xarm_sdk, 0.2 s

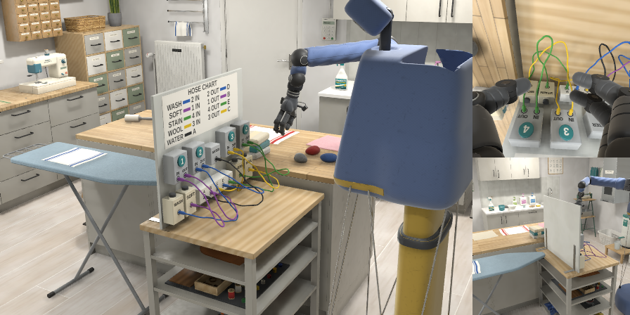R 668 -444 357, 26 0 -97, -4 100 -1, 60, tips 0 -42 168, 15 40 169, -15 41 169. Base. Camera -577 1976 1134, 50 -80 -32, -85 -52 -2
arm.set_servo_cartesian([668.3, -444.3, 356.6, -179.6, 14.9, -177.7])
arm.set_gripper_position(336)
arm.move_thumb(0.0, -42.3, 167.8)
arm.move_index(15.2, 40.3, 169.1)
arm.move_middle(-15.2, 40.5, 169.2)
base.move(0.0, 0.0, 0.0)

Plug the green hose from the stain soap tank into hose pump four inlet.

arm.set_servo_cartesian([623.0, -434.4, 368.6, -180.0, 16.5, -177.3])
arm.move_thumb(0.0, -41.9, 167.4)
arm.move_index(15.2, 40.2, 169.2)
arm.move_middle(-15.2, 40.4, 169.3)
base.move(-0.1, 0.0, 0.0)
